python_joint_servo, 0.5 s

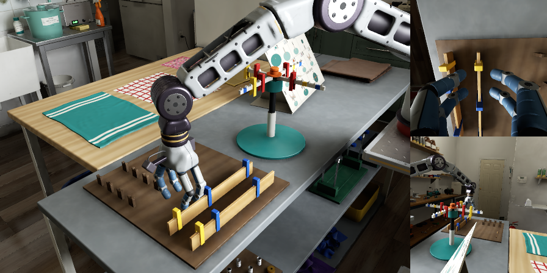R joints -60 60 61 0 60 59, 589 632 964, -1 0 -100, 100 1 -1, 40, tips 19 -28 147, 18 28 146, -18 27 146, -18 -27 146. Torso joints 511. Base. Camera 80 1076 1499, 60 -63 -49, -74 -67 -4
arm.servo_j([-1.046, 1.042, 1.060, 0.005, 1.047, 1.038])
arm.gripper.move(0.040)
arm.move_thumb(0.019, -0.028, 0.147)
arm.move_index(0.018, 0.028, 0.146)
arm.move_middle(-0.018, 0.027, 0.146)
arm.move_ring(-0.018, -0.027, 0.146)
torso.move(0.511)
base.move(0.000, 0.000, 0.000)

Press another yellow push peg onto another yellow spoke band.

arm.servo_j([-1.047, 1.089, 1.058, -0.003, 1.000, 1.043])
arm.gripper.move(0.022)
arm.move_thumb(0.019, -0.018, 0.147)
arm.move_index(0.018, 0.019, 0.147)
arm.move_middle(-0.018, 0.018, 0.147)
arm.move_ring(-0.018, -0.018, 0.147)
